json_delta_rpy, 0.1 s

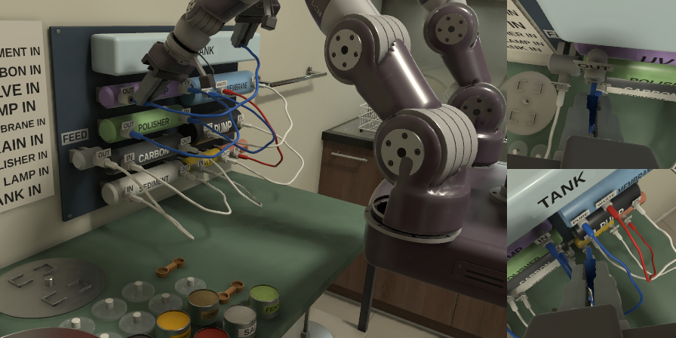R 576 -138 1314, 56 -31 -77, -47 -88 1, 11. L 663 87 1195, 59 16 -79, -1 -98 -20, 11. Base. Camera -68 844 1398, 48 -81 -32, -85 -53 6

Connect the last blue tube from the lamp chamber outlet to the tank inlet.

{"right": {"position": {"x": -0.3, "y": 0.1, "z": 0.1}, "grip": 0.00}, "left": {"position": {"x": 5.0, "y": -0.1, "z": 0.2}, "grip": 0.00}}
